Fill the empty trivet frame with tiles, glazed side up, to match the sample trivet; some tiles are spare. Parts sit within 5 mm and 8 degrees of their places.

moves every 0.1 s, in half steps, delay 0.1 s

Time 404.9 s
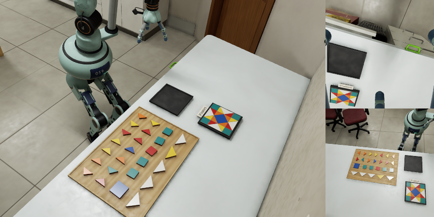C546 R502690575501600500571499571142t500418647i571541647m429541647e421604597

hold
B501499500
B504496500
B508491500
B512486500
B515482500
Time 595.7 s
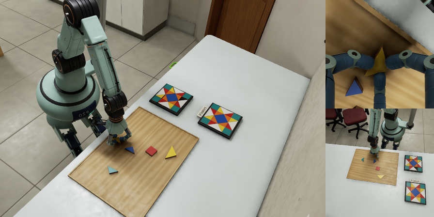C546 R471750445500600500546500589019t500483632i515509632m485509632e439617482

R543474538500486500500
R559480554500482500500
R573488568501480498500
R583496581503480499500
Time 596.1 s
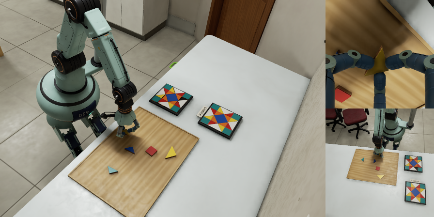C546 R481744455500600499535501594019t500483632i515509632m485509632e439614488

R588502585502482501500
R588502583500482500500
R588502583501482498500
R590500585503480499500
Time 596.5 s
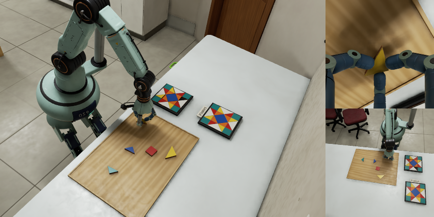C546 R500744473499600499522501598019t500483632i515509632m485509632e447616493

R588502585503480499500
R590502585501482498500
R590502585501482498500
R590502585503480499500
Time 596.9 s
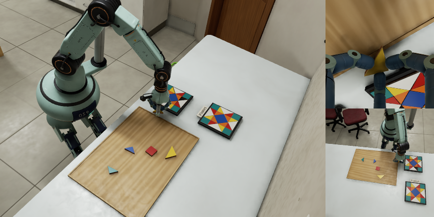C546 R519744491499600499508501600019t500483632i515509632m485509632e457620498

R590502585503480499500
R587502582501480498500
R579502575501482498500
R569504567503482499500
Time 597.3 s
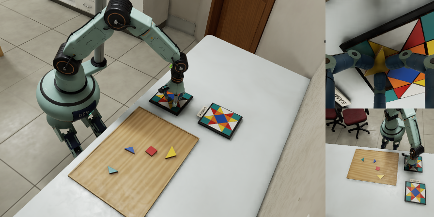C546 R538744510499600499493501600019t500483632i515509632m485509632e469628506

R553510552503482499500
R537514538501484498500
R524514522501490498500
R513512511501494498500
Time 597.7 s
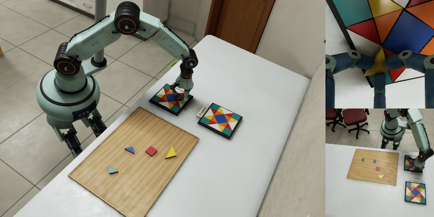C546 R549746520499600500480500598019t500483632i515509632m485509632e477635511

R505506504
hold
hold
hold
R500502500501500503500
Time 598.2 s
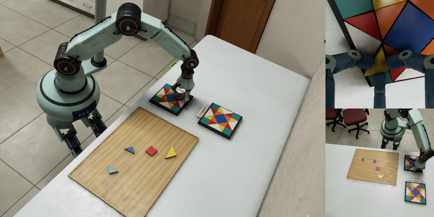C546 R550748521500600500479500598019t500483632i515509632m485509632e479637512

R500504500502500505500
R500508500
R500510500
R500508500
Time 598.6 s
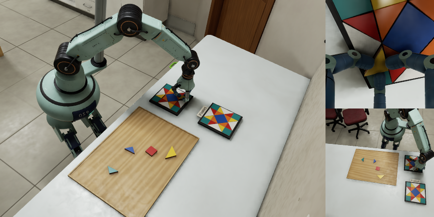C546 R550749521498600501479499598019t500483632i515509632m485509632e480638512

R500504500
R500502500
hold
hold
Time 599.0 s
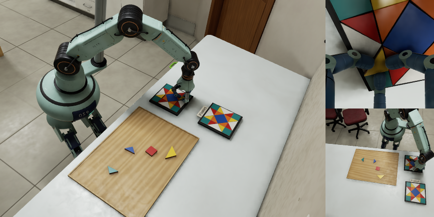C546 R550750521498600501479499598019t500483632i515509632m485509632e480639512

Rt500504498i495496497m506496496
Rt500501499i498499499m502499499
Rt500499500i501501500m499501500
Rt500497500i503502500m497502500
hold
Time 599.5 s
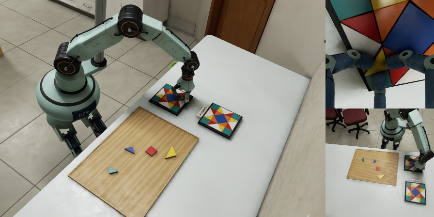C546 R550750521498600501479499598020t500482632i515509632m485509632e480639512

Rt500498500i502501500
hold
Rt500499501i501500501m499500501
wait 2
R500486500t500489501i509505500m490506500
R498472499
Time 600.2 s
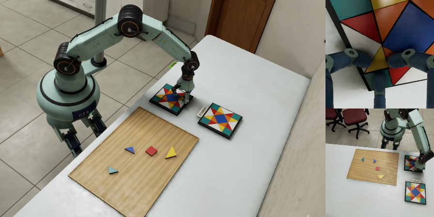C546 R550750521498600501479499598026t500479633i518511633m482510633e480639512

R487464499t500492500m493504500
R470462499t500498499
R449456500
R430454499
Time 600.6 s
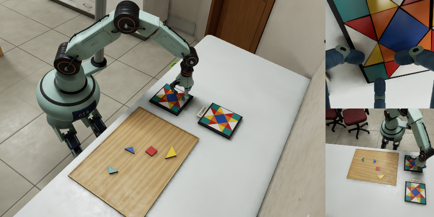C546 R546743521498600501479499598046t500468633i527516633m473516633e476633512

R411454498
R396452499
R391446499
R392442498
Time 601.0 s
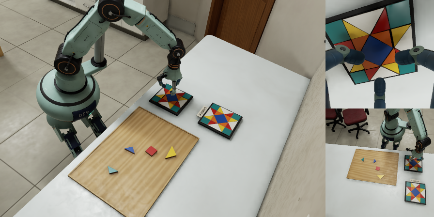C546 R528733521499600501479499598047t500469632i527516633m473516633e460620510

R405444498
R419448499
R440460501
R461474500
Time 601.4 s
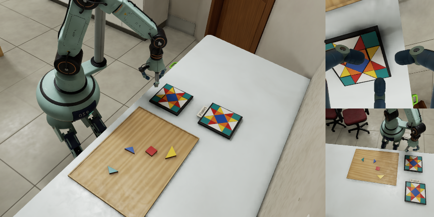C546 R507721520499600501479499598047t500469632i527516633m473516633e438609508

R481486499
hold
hold
hold
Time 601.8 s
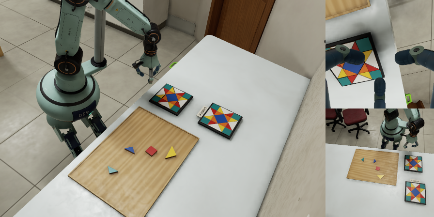C546 R501717520498600501479499598047t500469632i527516633m473516633e432607508

hold
hold
hold
hold
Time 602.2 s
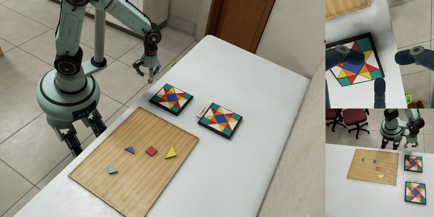C546 R501717520498600501479499598047t500469632i527516633m473516633e432607508

hold
hold
hold
hold
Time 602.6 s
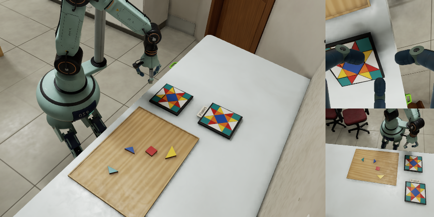C546 R501717520498600501479499598047t500469632i527516633m473516633e432607508

done
